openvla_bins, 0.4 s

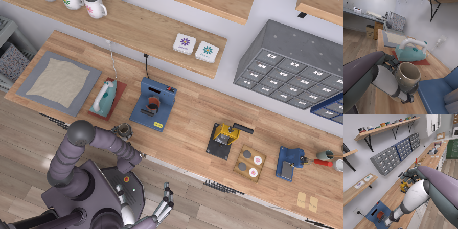R -82 209 566, -5 -59 81, 100 2 8, 114, tips 15 -24 137, 21 109 141, 4 109 141, -13 110 136, -28 111 118. L -293 101 1223, 22 -52 83, 94 34 -3, 80, tips 15 7 142, 20 -89 141, 4 -88 140, -13 -87 136, -27 -87 121. Camera 1302, 9 -33 -94

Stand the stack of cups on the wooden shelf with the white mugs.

128 128 128 128 128 128 255 128 128 128 128 128 128 128 128 128 128 128 128 128 128 128 143 80 79 127 132 136 145 127 129 127 128 128 128 128 128 128 128 128 128 128 128 128
